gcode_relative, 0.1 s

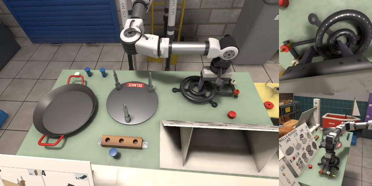R 672 283 27, 0 -1 -100, -4 -100 1, 76. Base. Camera 1148 4 616, -61 -7 -79, -3 100 -7

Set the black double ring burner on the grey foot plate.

G4 P0
